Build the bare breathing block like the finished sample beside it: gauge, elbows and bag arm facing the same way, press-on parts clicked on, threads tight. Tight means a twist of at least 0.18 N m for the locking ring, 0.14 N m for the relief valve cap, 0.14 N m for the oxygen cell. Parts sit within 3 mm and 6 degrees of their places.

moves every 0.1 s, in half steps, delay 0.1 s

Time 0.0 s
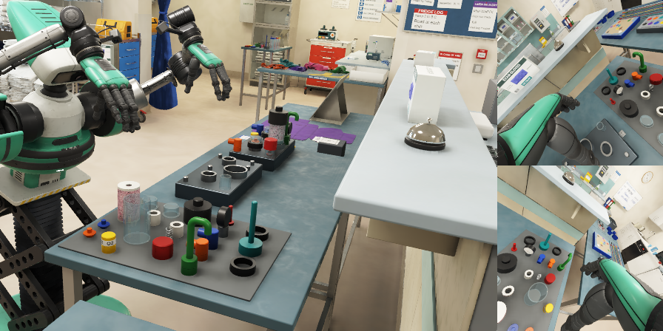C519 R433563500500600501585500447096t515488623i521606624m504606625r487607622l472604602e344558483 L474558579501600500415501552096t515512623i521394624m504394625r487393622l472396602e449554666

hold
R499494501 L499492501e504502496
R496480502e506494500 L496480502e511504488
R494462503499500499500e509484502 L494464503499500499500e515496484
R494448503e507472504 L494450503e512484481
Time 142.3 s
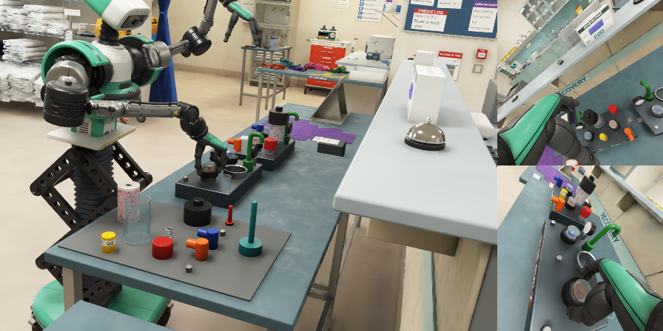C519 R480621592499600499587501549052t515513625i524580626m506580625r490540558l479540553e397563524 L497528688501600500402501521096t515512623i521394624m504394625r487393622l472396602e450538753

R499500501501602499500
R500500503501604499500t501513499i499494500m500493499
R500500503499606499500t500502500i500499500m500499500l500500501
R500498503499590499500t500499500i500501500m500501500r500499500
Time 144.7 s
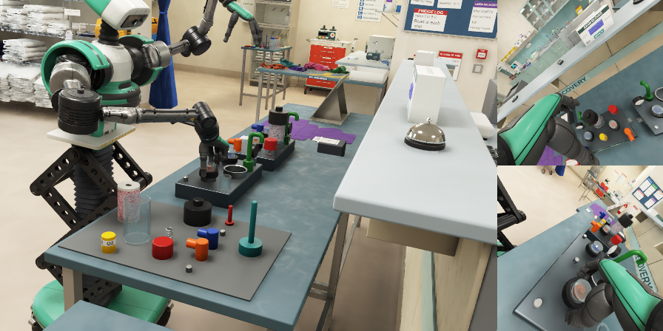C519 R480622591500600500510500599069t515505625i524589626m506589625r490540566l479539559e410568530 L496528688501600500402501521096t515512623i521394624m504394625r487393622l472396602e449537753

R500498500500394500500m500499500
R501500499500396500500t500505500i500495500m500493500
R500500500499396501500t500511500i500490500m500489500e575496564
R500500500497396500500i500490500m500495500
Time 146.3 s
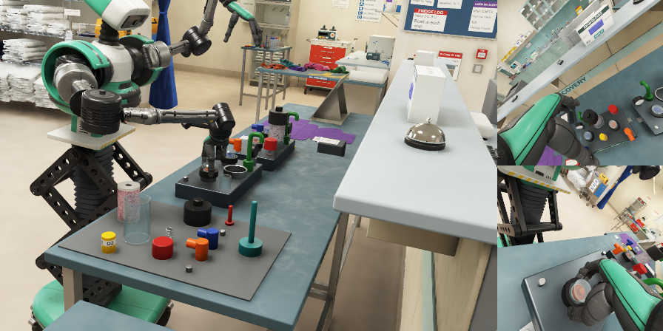C519 R480622592499600499498501600052t514514624i524581625m506580625r491540559l479540554e409566529 L497528688501600500402501521096t515512623i521394624m504394625r487393622l472396602e449537753

R496502499500606497500
R497500500500602497500
R497500500501594499500r499501499l500501499
R497500500500590500500
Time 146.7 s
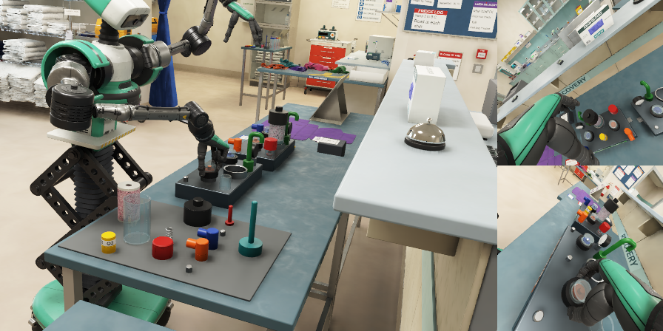C519 R480622592500600499565501576052t515514624i524581625m506580626r491541558l479541552e398563524 L497528688501600500402501521096t515512623i521394624m504394625r487393622l472396602e449537753

R497500503500592500500e493514499
R497500503500596500500r500501499l500501499
R497500503500600500500
R499500501500602500500t502514498i499492499m500491498
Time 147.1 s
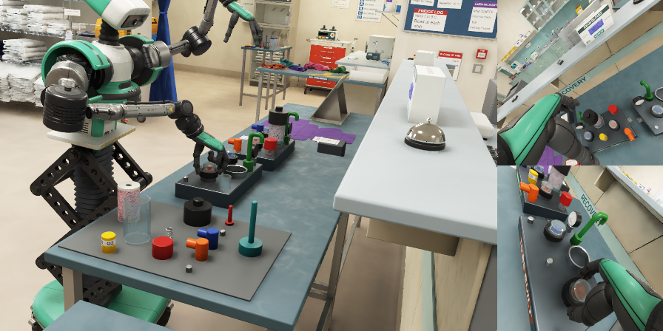C519 R480622592499600500598501520052t515514624i524581625m506580626r490542557l478542551e400566525 L497528688501600500402501521096t515512623i521394624m504394625r487393622l472396602e449538753

R500500503499604499500t500504500i500498500m500497500l500499500
R500500503499596499500t500499500i500501500m500501500r500499501l500499501
R500500503499562499500t500499500i500502500m500502500e554514530
Rt500499500i500502500m500502500
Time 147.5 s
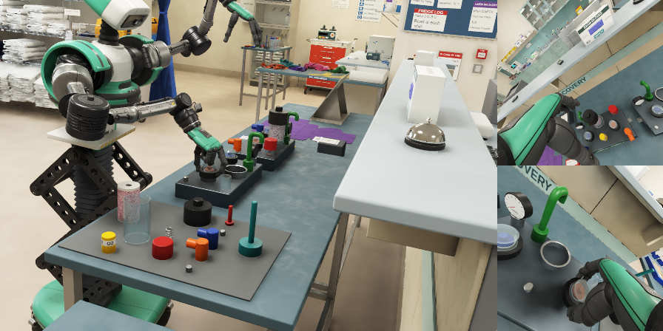C519 R480622592500600500587500452055t514511625i524582625m506582626r490541557l478541552e412571532 L497528688501600500402501521096t515512623i521394624m504394625r487393622l472396602e449537753

R499498501t501498500i500503500m500502500
Rt501494500i500506500m500506500r500500502l501500501
Rt501493500m500507500
Rt500495500m500505500r500500504l501497503
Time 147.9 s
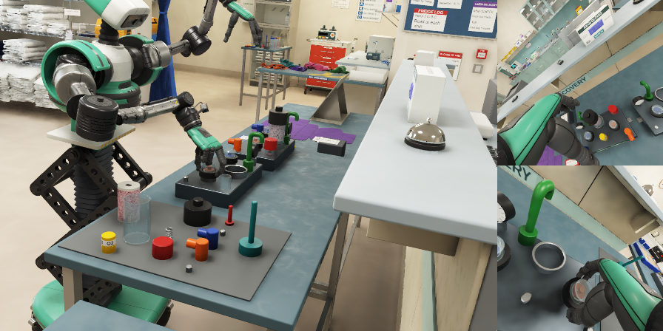C519 R480622592500600499587499450063t515508625i524586625m506585626r490541558l478541552e413571532 L496528688501600500402501521096t515512623i521394624m504394625r487393622l472396602e449537753

R500500500500498500500r500499504l501497504
R500500500501466501500
R499500499501426501500r500500502
R497500497500402500500r500500502l500500502
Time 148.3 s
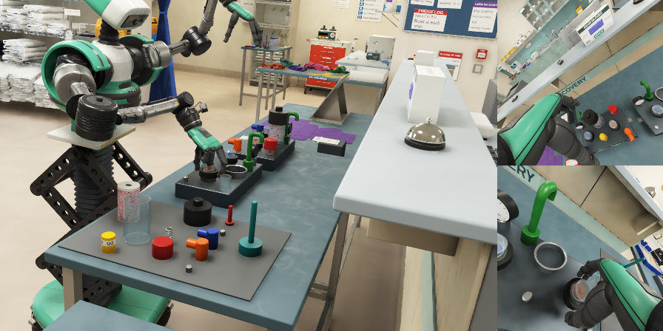C519 R481622592499600499593500464069t515504625i524588625m506589626r490540562l479538556e407570529 L497529688501600500402501521096t515512623i521394624m504394625r487393622l472396602e449537753

R497498497501396499500r500500502
R499498499501400499500t500501500r500500502
R501498499501404499500r500500502l500500501e467480486
R501498499501408499500
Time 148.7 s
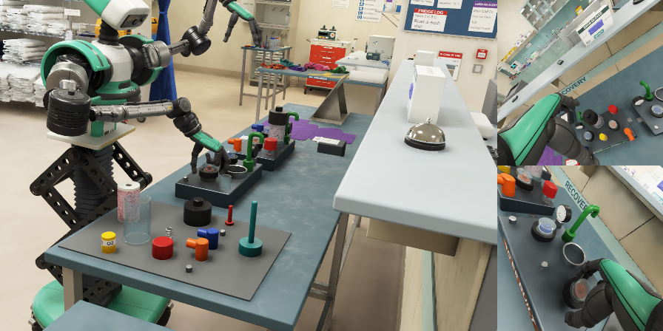C519 R480622592499600499594501534069t515504625i524588625m506589626r490540564l479538558e397566524 L496528688501600500402501521096t515512623i521394624m504394625r487393622l472396602e449537753

R501496499503410500500l500501501
R501498499503408500500
R501498499503402500500l500501501
R501498499501398499500
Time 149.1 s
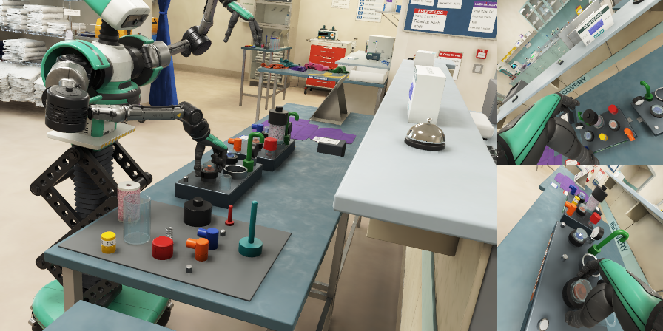C519 R480622591499600499554501584068t515505625i524588625m506589626r490540566l478539559e401566526 L496528688501600500402501521096t515512623i521394624m504394625r487393622l472396602e449537753

R501500501500396500500e571512533
R501500501500394500500
R501498501500394500500
R500498500500394500500t500503500i500496500m500496500e581502556
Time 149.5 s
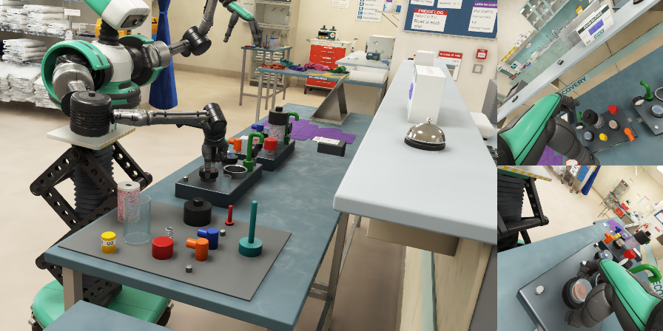C519 R480622591500600500482500598068t515505625i524588625m506589626r490540566l478539559e416569534 L497528688501600500402501521096t515512623i521394624m504394625r487393622l472396602e449538753

R501498499500396500500t500509500i500494500m500491500
R501498499497396500500t500511500m500490500
R501500501497396500500t500504500i500495500m500495500e565488563
R503500500497408500500t500498500i500495500m500500499e553470552
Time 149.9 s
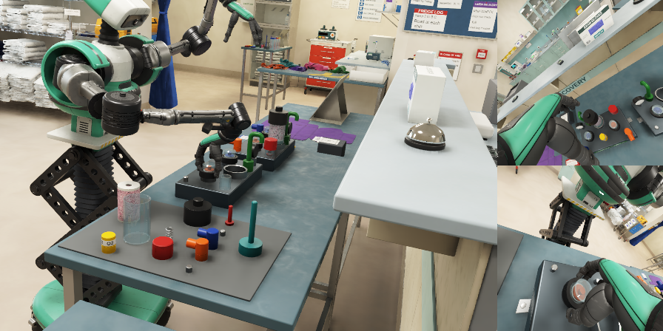C519 R480622592500600500420500560055t515512625i524583625m506582626r490540566l478539559e431568546 L497528688501600500402501521096t515512623i521394624m504394625r487393622l472396602e449538753

R501500499497446500500t500504500i499497500m500496499
R500500497497494500500t500513498i499494499m500493498r500500497l501500498
R500500497499548499500t501521497i499491499m500489498
R500500497500586500500i499491499l501501497e457504452
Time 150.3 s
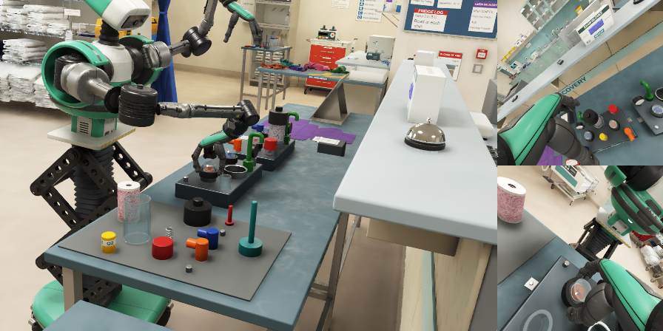C519 R480622592499600500407499537053t515513624i524581625m506581625r490540564l479539559e432566547 L497528688501600500402501521096t515512623i521394624m504394625r487393622l472396602e450538753

R497500497500602500500t502520497i499488499m499487498r500500497l501500497
R497500497500606500500
R499500499500606500500r500500497l500500498
R499500499500606500500i499489499r500500497l500500498
